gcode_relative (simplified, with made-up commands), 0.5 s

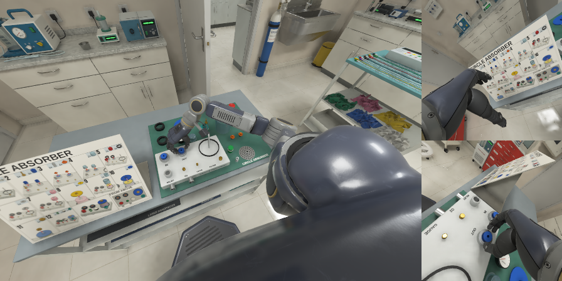R 467 -95 85, 0 0 -100, 10 99 0, 32, tips 15 23 124, 24 70 126, 6 70 126, -10 43 57, -22 41 51. L 319 370 309, 0 0 -100, -100 0 0, 96, tips 15 12 123, 21 -106 124, 4 -106 125, -13 -107 122, -28 -104 102. Base. Head -30 54. Camera 96 -36 630, 51 -30 -81, -50 -86 0

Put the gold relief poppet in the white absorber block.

T1 G91 G1 X-0.2 Y-0.2 Z7.3 A0.0 B0.0 C0.0 S37.2
T1 M100 (middle) 0.0 -1.1 -0.9
T1 M100 (ring) 0.1 -0.3 4.8
T1 M100 (little) 0.1 -1.6 4.3
